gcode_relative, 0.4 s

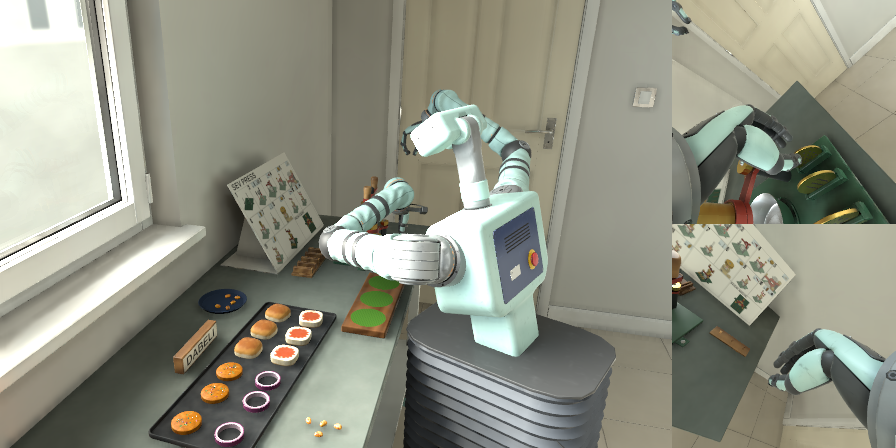R 554 -414 1089, 0 1 -100, 96 26 0, 10, tips 12 28 105, 18 51 105, 3 51 105. L 452 -229 879, 5 -9 -99, -51 86 -10, 20, tips 13 -23 105, 18 -56 105, 4 -56 105. Base. Camera -438 1160 1531, 60 -71 -36, -76 -65 1

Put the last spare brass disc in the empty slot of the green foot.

T1 G91 G1 X0.0 Y0.0 Z0.0 A0.0 B0.0 C0.0 S39.4
T1 M100 (thumb) 0.0 -8.1 0.1
T1 M100 (index) 0.0 8.6 0.0
T1 M100 (middle) 0.0 7.7 0.0
T2 G91 G1 X-47.2 Y6.1 Z49.8 A0.0 B0.0 C0.0 S40.3
T2 M100 (thumb) 0.0 6.3 0.0
T2 M100 (index) 0.0 -6.7 0.7
T2 M100 (middle) 0.0 -6.4 0.0
